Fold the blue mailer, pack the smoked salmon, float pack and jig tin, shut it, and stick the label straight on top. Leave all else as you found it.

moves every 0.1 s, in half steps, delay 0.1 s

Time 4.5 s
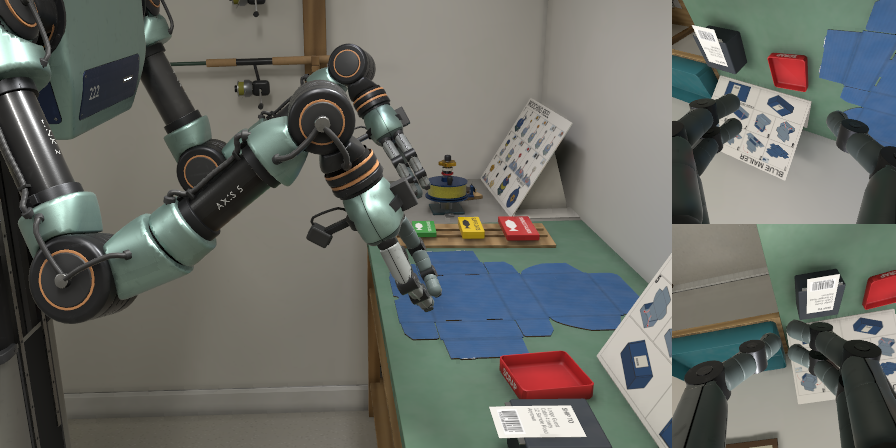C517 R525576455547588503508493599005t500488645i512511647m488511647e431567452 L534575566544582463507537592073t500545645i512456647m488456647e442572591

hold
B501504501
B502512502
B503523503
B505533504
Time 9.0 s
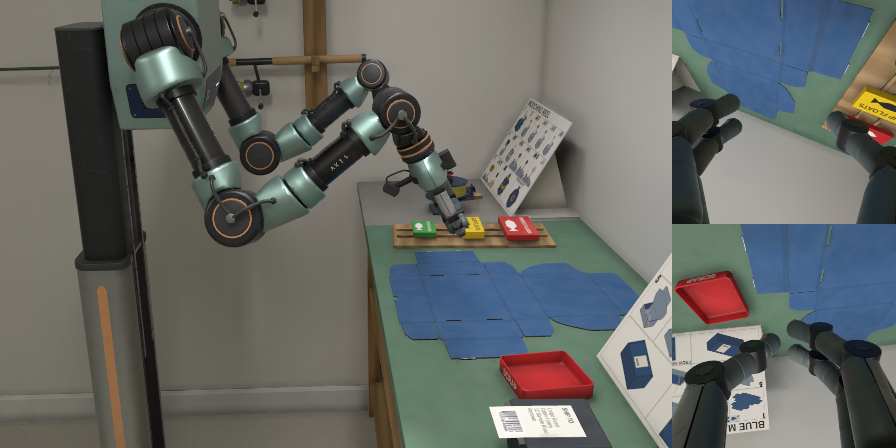C517 R553597571547588507498493600005t500488645i512511647m488511647e458589560 L550597682548582468498537593073t500545645i512456647m488456647e455593698

R497538500e504540502 L497538500e503540500
R498538501e504542502 L497540500e503542500
R498538501e504542502 L498540501e503542500
R498540501e502542503 L498542501e503542500
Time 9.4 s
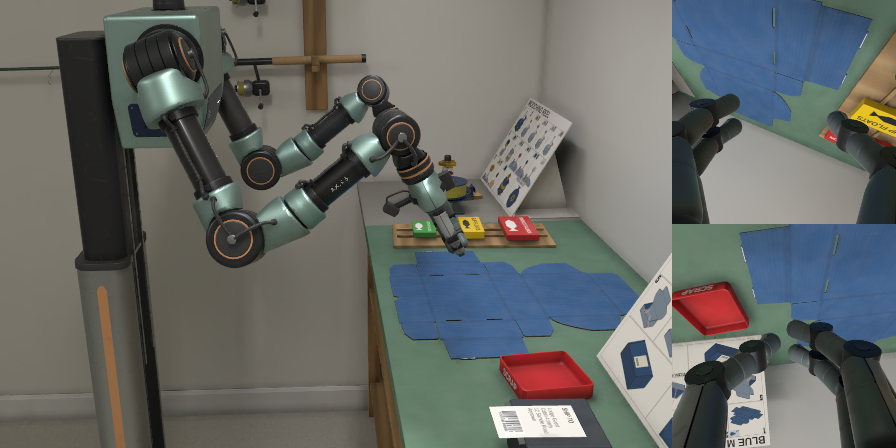C517 R553606571547588507498493600005t500488645i512511647m488511647e458598559 L550606682548582468498537593073t500545645i512456647m488456647e455602698

R498540501e501542502 L498540501e501542502
R497542500e501542502 L497540502e501542502
R497540500e501542502 L496540501e501542502
R498536501e504540502 L497536500e503540500
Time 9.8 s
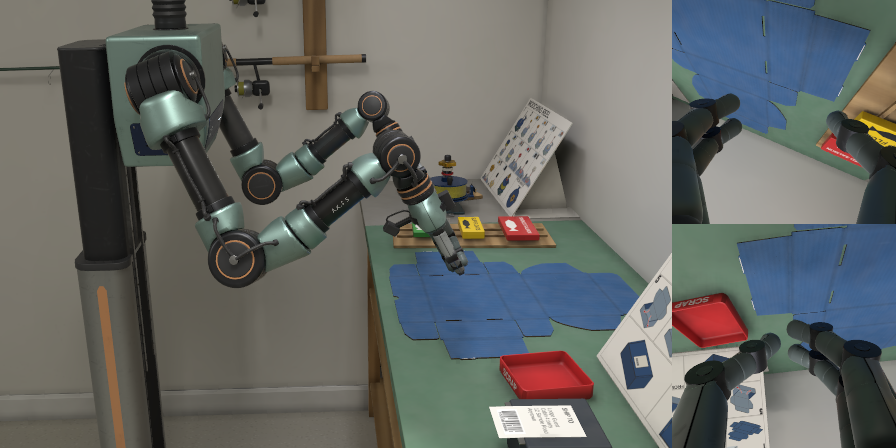C517 R553615571547588507498493600005t500488645i512511647m488511647e458607559 L550615682548582468498537593073t500545645i512456647m488456647e455611698

R498528501e507538502 L497530500e507538499
R498516501e508528501 L498516501e508528501
hold
hold
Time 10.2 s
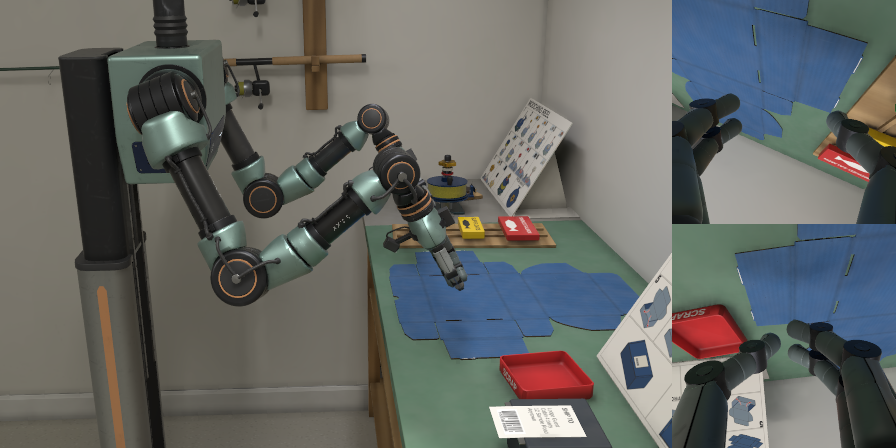C517 R553620571547588507498493600005t500488645i512511647m488511647e459612559 L550620682548582468497537593073t500545645i512456647m488456647e456617698

R496498501
hold
hold
R537520499500500503500 L544520494497502502500
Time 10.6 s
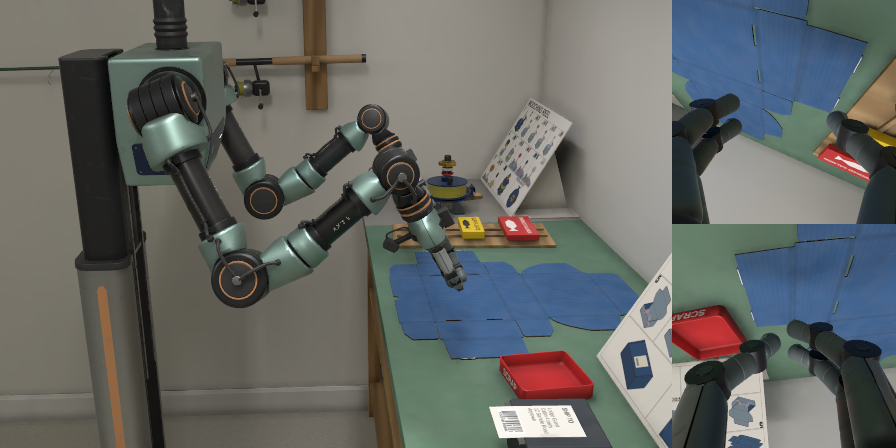C517 R553620571547588507498493600005t500488645i512511647m488511647e459612559 L550620682548582468498537593073t500545645i512456647m488456647e456616698

R576538497 L590540489494502505500
R599548497501500504500 L614550488492502506500
R598548495498500504500 L611550487492502503500
R585542495498500504500 L597542488492502503500
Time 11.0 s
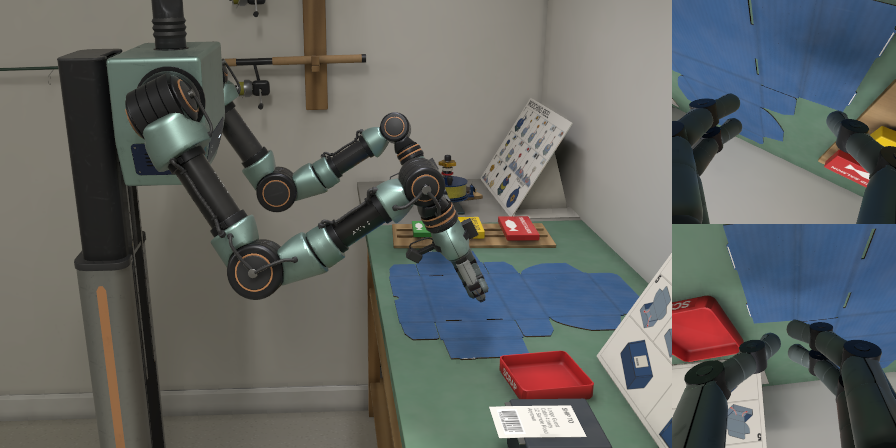C517 R568628570544590508498492600005t500488645i512511647m488511647e471607566 L568628680544582464497541591073t500545645i512456647m488456647e470608700

R572534495 L584534491494502502500
R568530496500500500500 L567532491496502501500
R568532496498500501500 L542538495
R569532497500500503500 L526544498497500500500
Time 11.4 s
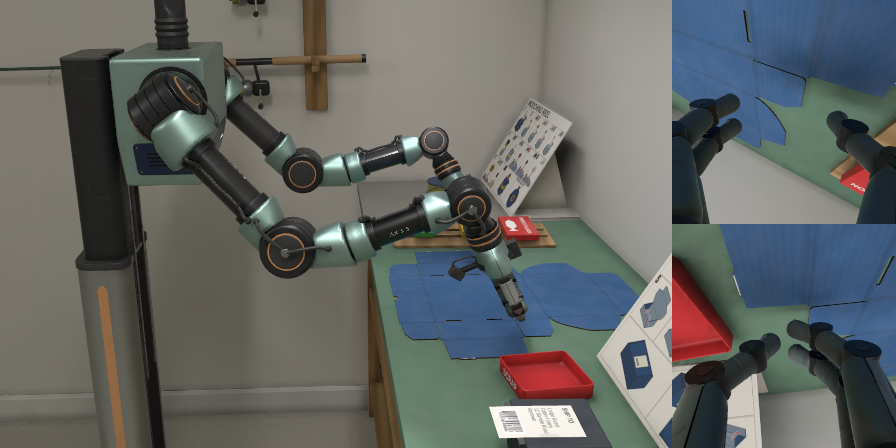C517 R584637569542591508498493600005t500488645i512511647m488511647e483598571 L585637677541582460498545589073t500545645i512456647m488456647e482598700

R547538499 L513542500
R522546498 L504536502
R499546498 L497522500
R494536499 L494512499
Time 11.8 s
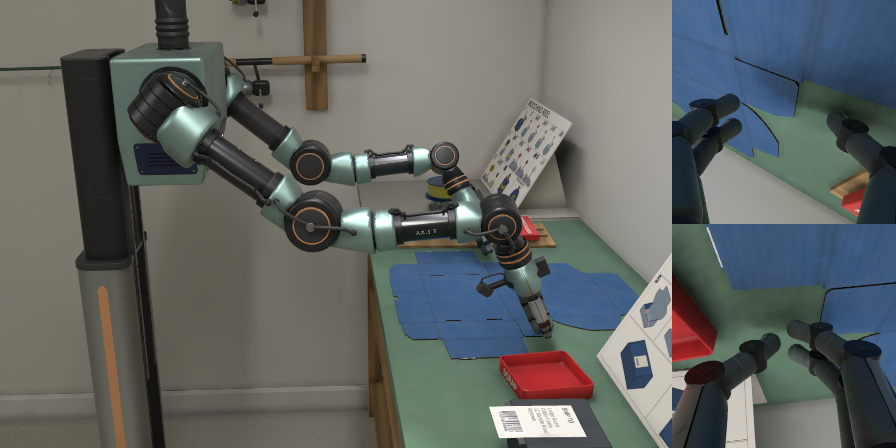C517 R593646569540591508498493600005t500488645i512511647m488511647e489591572 L588644677542581459498545589071t500544645i512456647m488456647e483596701

R497522500 Lt500503501
R498512501
Lt500504501
hold
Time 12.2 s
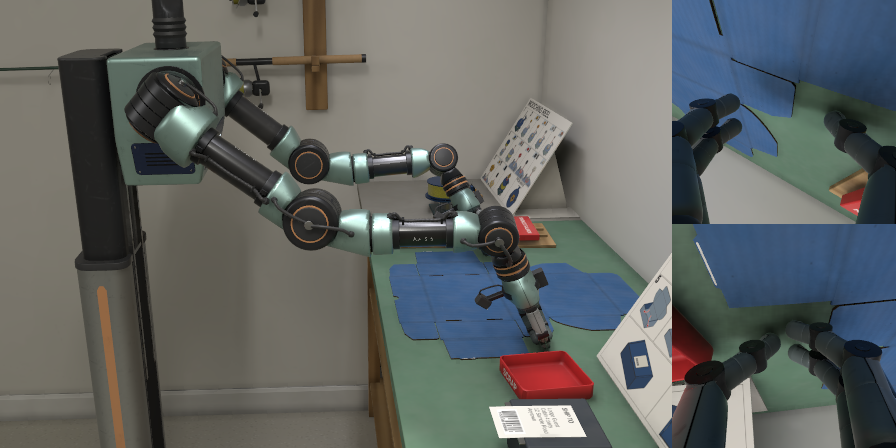C517 R593649569541591508498493600004t500488645i512509645m488511647e490591572 L588645678543581460499545589070t500543645i512456647m488456647e483596701

L495510496t500506501
R490508497i500503502 L488508497
R478504497i500503503 L473504498t500506500
R460500498i500503503 L459502499t500506500
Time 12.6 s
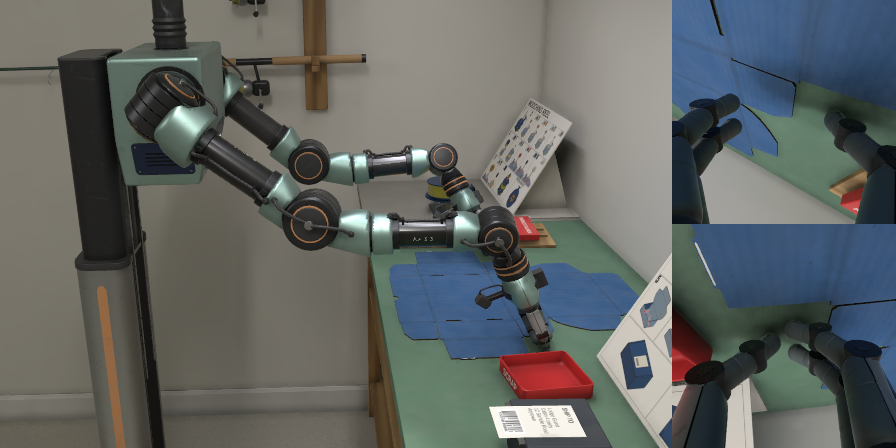C517 R592648569541591508498493600004t500488645i512509645m488511647e488593572 L587644677543581460499545589071t500544646i512456647m488456647e481598701

R446500499 L446500499t500506500
R436500499i500503502 L438500498t500506500
R429502499 L430502498
R425502498 L425502498
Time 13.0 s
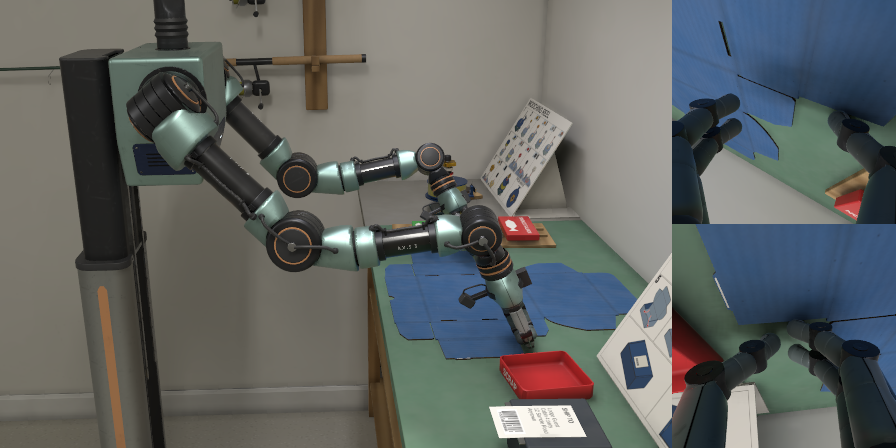C517 R582648569541591507498493600005t500488645i512511648m488511647e477604570 L577644677542581460499545589075t500548646i512456647m488456647e471608700

R423502499i500502500 L422504497t500502500
R425502498 L425504498
R425502498 L423504499t500501499
R425502498i500501500 L422504497t500500499
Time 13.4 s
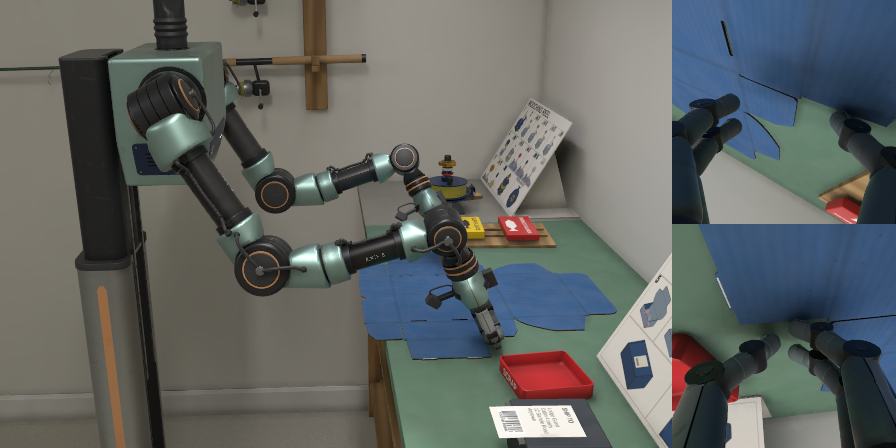C517 R567648569541591507498493600006t500488645i512512647m488511647e463612566 L562644677543581460499545589075t500548646i512456647m488456647e457616699

R425502498i500500499 L425502498
R438502498 L436502499
R459502499i500499500 L459500499t500500501
R476500498 L476500498500500503500
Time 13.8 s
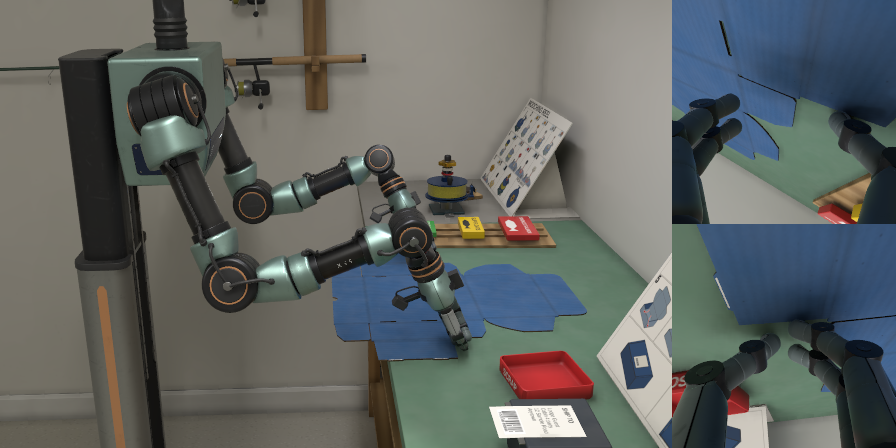C517 R553648568541591507498493600006t500488645i512512646m488511647e452616562 L548644677542581460498545589074t500547645i512456647m488456647e447620698

R483500501 L482500499
R490482500 L493488501
R498456501 L511468501
R485450517504498502500 L528462501487504500500t500499500
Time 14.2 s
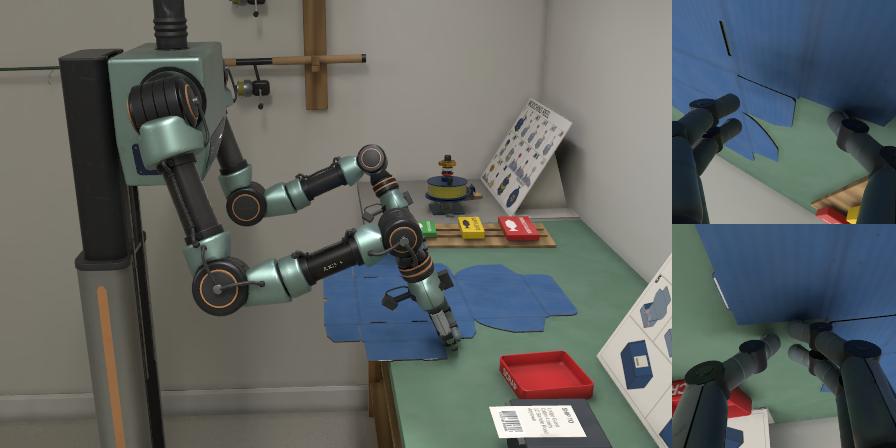C517 R551646568541591507498493600005t500488645i512511647m488511647e451616560 L546643676541582460498545589074t500547646i512456647m488456647e447620698

R451470541514498505500 L537478502467510503500
R420490560522498508500 L536494505454514505500
R407496567525498509500 L536496507450514504500
R404500569526496510500 L535496506450514504500
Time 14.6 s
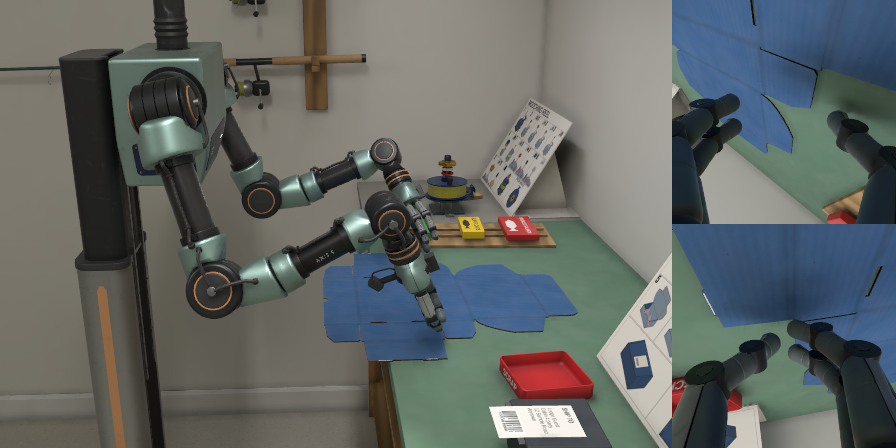C517 R540641577537591518497482598005t500488645i512511647m488511647e443618559 L554639676535571439503565576073t500546646i512456647m488456647e456616711

R403504567526496510500 L538498503450514504500
R412502563525498509500 L537498502453512501500
R420502557523498507500 L532498503458512502500
R428502553522498508500 L527498502464510503500
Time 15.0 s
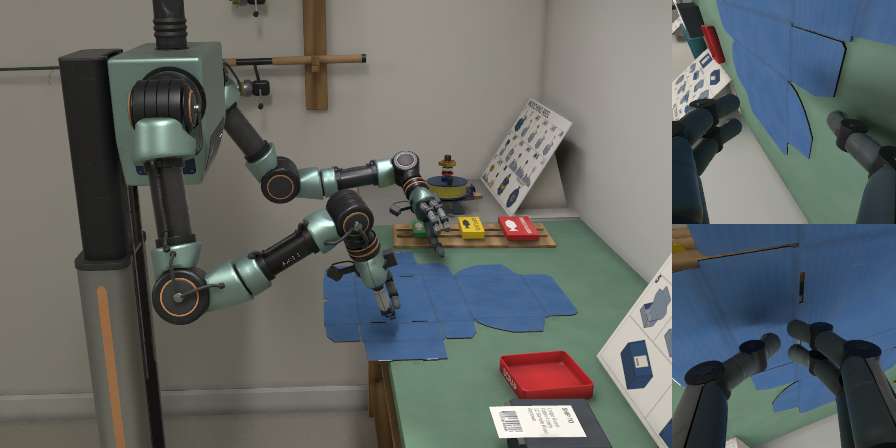C517 R521641591531589534497465594005t500488645i512511647m488511647e428620559 L561638676527545415507587549073t500546646i512456647m488456647e468608717

R420502557522496508500 L516496501478506502500
R415502560522496508500
R439500542516498505500
R473498518 L496500501500498500500
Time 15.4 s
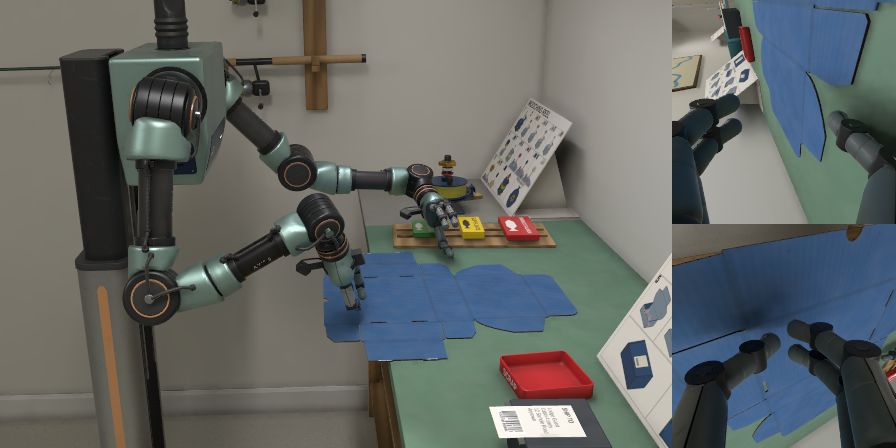C517 R504642604525584547498452587005t500488645i512511647m488511647e415620563 L564637676522534409508593536073t500546646i512456647m488456647e473604718

hold
L500500500500500500500
L499498498
hold
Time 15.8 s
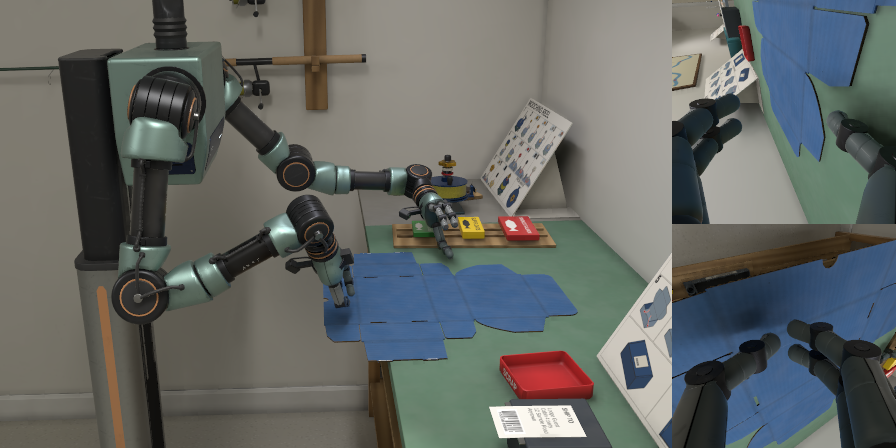C517 R503642605525584549498450587005t500488645i512511647m488511647e415620562 L564638676523534409508593536073t500546646i512456647m488456647e473604718

hold
R497500500
hold
R500500500
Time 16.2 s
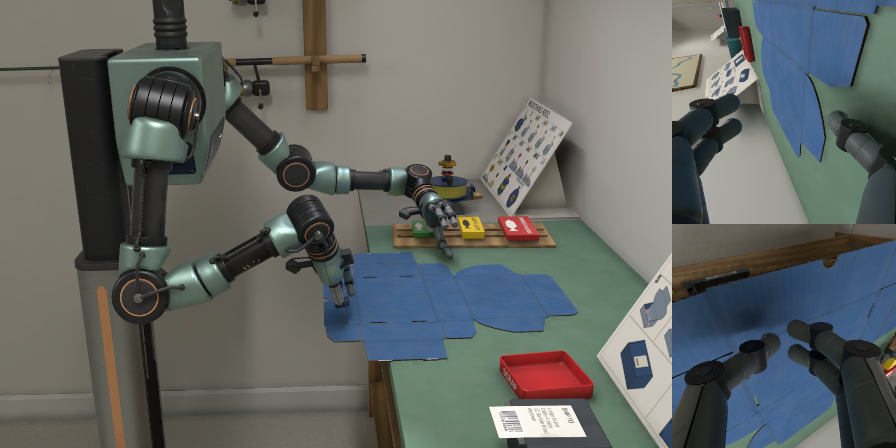C517 R503642605525584549498450587005t500488645i512511647m488511647e415620562 L564638676523534409508593536073t500546646i512456647m488456647e473604718

hold
hold
R500518500501498502500 L498502491
R502536499 L499508483
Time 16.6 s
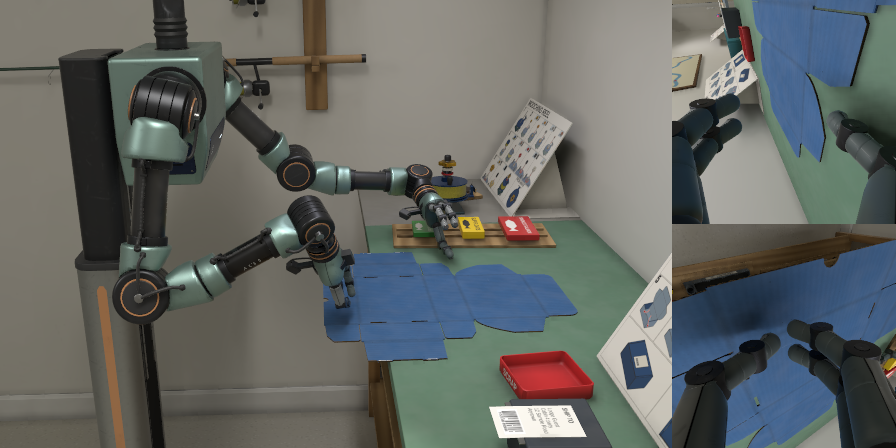C517 R503642605525584549498450587005t500488645i512511647m488511647e415620563 L564638676523534409508593536073t500546646i512456647m488456647e473604717

R502538499 L502506486500498500500
R499530498
R497526500 L497498500
R497524500t500499501 L496498495
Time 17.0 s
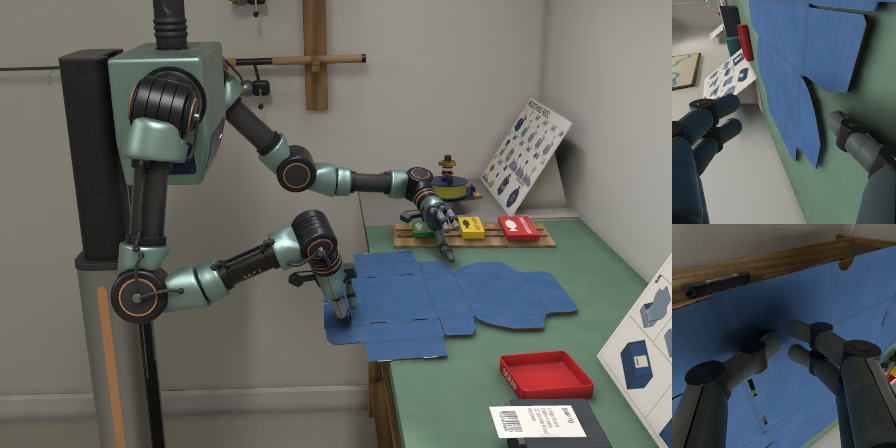C517 R504650604524583550498449586004t500489645i512511647m488511647e413621565 L565639674524534409507593536073t500546646i512456647m488456647e473604716

R497516500 L500498470
L503498442
R499500498t500498501 L503498429
L503496429
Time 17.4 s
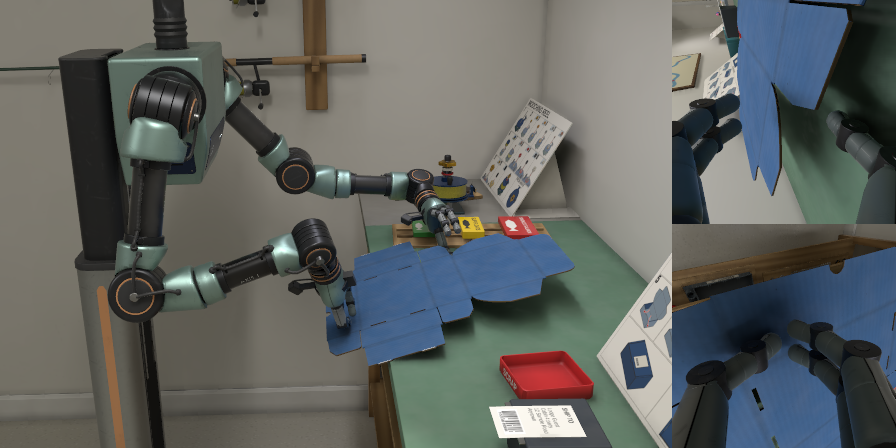C517 R504653604524584549498450586004t500490645i512511647m488511647e412621565 L565639666524534409507593536073t500546646i512456647m488456647e473605710

L505496428
R498494501t500497501 L503496435499502498500
R498478501 L495492461497508492500
R500458500t500497501 L487486487496512485500
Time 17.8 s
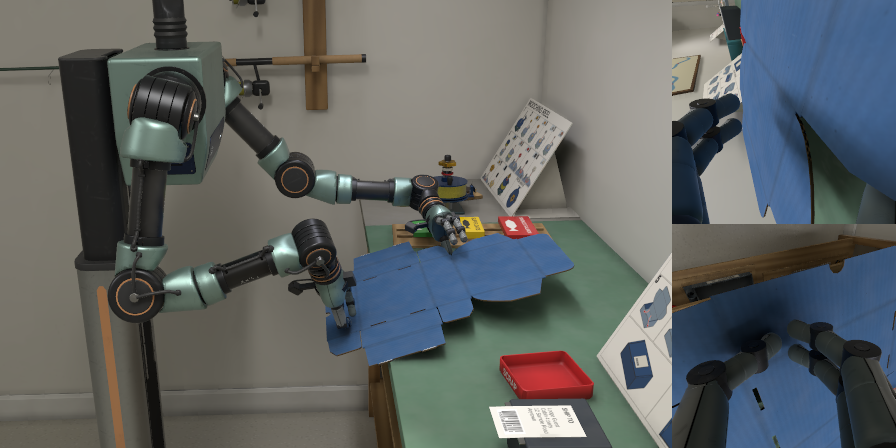C517 R504652604524584549498450586005t500489645i512511647m488511647e413621565 L566639652523533408509593535073t500546646i512456647m488456647e475605703

R505450506500498497500 L488488501
R514454515503498490500t500501500 L494492502499504496500
R538472539510494477500
R561486559516490465500
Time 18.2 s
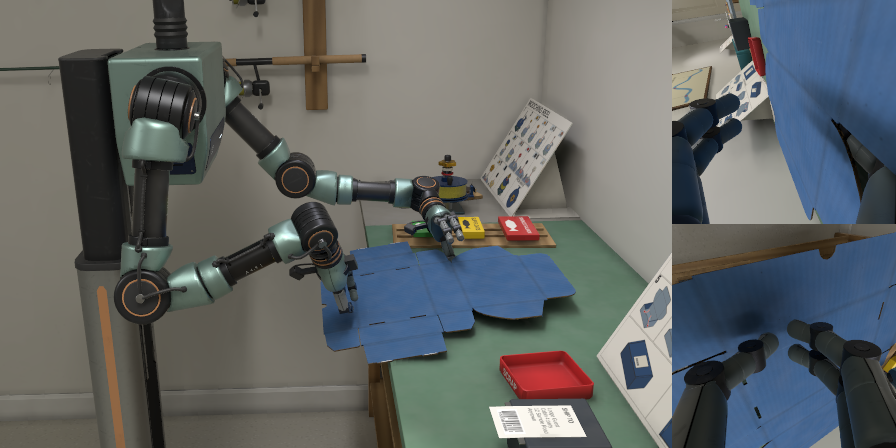C517 R506643606528582551494449586006t500487646i512511647m488511647e416622567 L565637651520530407516593534073t500546646i512456647m488456647e475605704

R573494572520488457500
R575494574519488455500 Lt500500499
R575494574517490454500
R571498569517490457500
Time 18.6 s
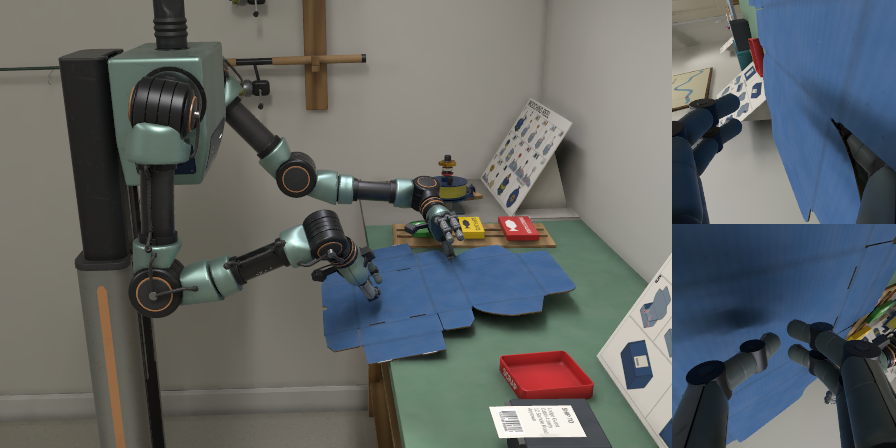C517 R522641622544563564470443577005t500488646i512511647m488511647e420624584 L565637651520530407516593534073t500546645i512456647m488456647e475605704

R549514550514492469500
R526530528508496481500
R506538505
R496538495 Lt500499501
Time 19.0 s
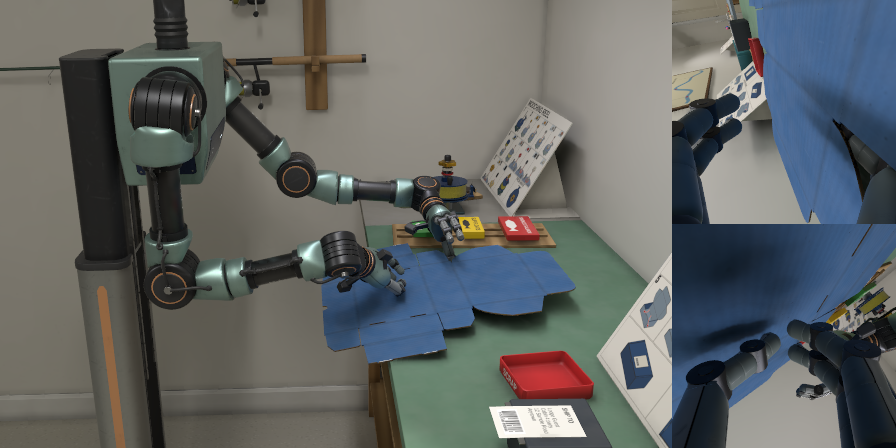C517 R532645631552548570456444571005t500488646i512511647m488511647e422624589 L565637651520530407516593533073t500546645i512456647m488456647e475605704

R491538492t500499500
R488540491t500496501
R487534493t500493502
Rt500490503 Lt500495500
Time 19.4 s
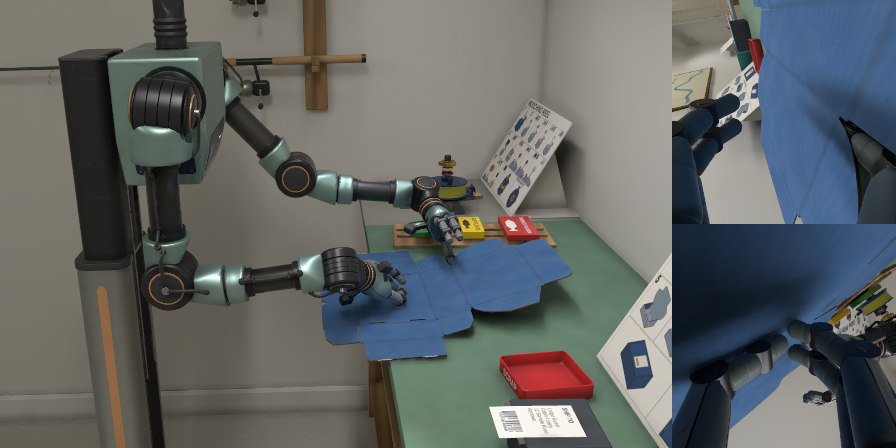C517 R532649630553547570455446571000t500495643i512511647m488511647e421623587 L564637651520530407516593533076t500549646i512456647m488456647e475605704

Rt500489504
Rt500487504 Lt500494500
Rt500486505 L497492500502502496500t500494500
Rt500484505 L481480502504510482500t500494500
